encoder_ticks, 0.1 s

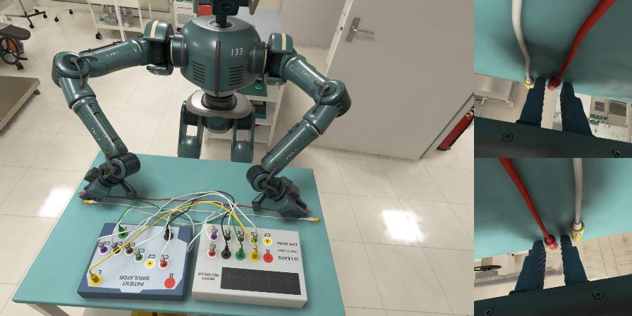R joints 99 35 -129 88 72 -94 -35, 494 -370 16, -2 -73 -69, 100 0 -2, 20. L joints 99 23 -133 85 77 -96 -28, 498 313 17, 1 77 -63, -100 1 0, 20. Torso joints 369. Base. Camera 981 55 708, -71 4 -71, -3 100 9
3174,2441,577,3048,2864,974,1650,20,3177,2309,540,3020,2922,953,1724,20,369,0,0,2048

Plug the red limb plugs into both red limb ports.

3169,2439,577,3043,2863,978,1651,20,3172,2307,539,3015,2920,956,1724,20,369,0,0,2048
